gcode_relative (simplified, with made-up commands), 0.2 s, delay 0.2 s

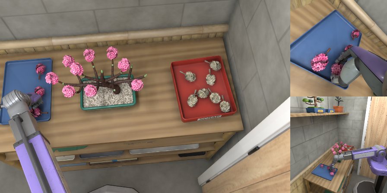R 648 79 775, -28 11 -95, 88 -36 -31, 39, tips 16 17 122, 24 69 123, 6 73 123, -8 31 76, -17 32 68. Base. Camera 9 -212 2053, 36 -15 -92, -39 -92 0

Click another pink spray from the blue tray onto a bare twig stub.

G91 G1 X0.3 Y-0.3 Z11.4 A0.0 B0.0 C0.0 S22.4
M100 (ring) 0.1 -0.5 -1.7
M100 (little) -0.2 -0.8 -2.4
